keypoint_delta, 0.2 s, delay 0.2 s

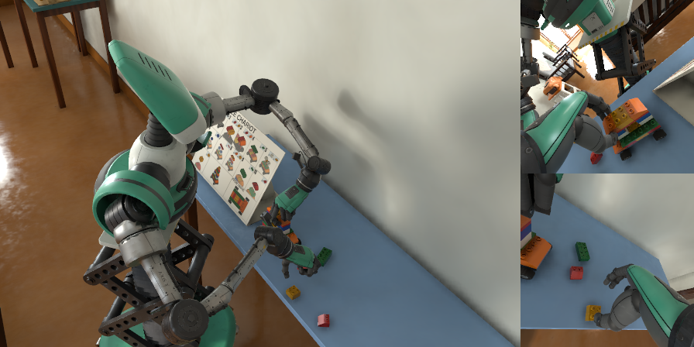R 146 1205 1023, 0 100 -1, 97 0 24, 57, tips 15 11 124, 23 82 126, 7 82 125, -10 40 66, -21 39 59. L 106 1169 1217, -1 100 -1, 88 1 48, 30, tips 15 -23 124, 24 -68 125, 6 -67 125, -10 -43 56, -22 -42 51. Base. Camera 1285, 2 63 78, 100 -3 0

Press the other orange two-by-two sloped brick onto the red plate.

R507502509494500503504500497t500499500i500500500m500500500r500500500l500500500 L506467516513500506489500496t500506500i500494500m500493500r500502503l500502504 B500500500
